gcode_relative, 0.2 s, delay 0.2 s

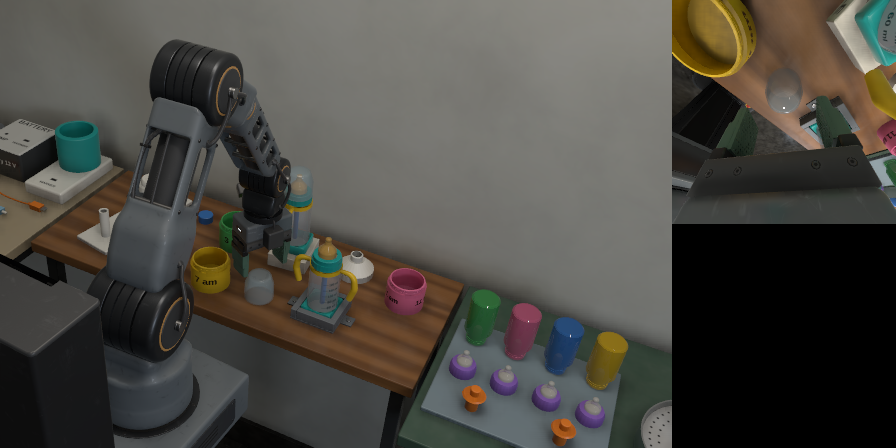R 436 39 88, -1 0 -100, 90 -44 0, 73. Base. Camera -538 -544 980, 75 34 -58, 47 -88 9

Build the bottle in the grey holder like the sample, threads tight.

G91 G1 X-0.3 Y-0.8 Z-8.3
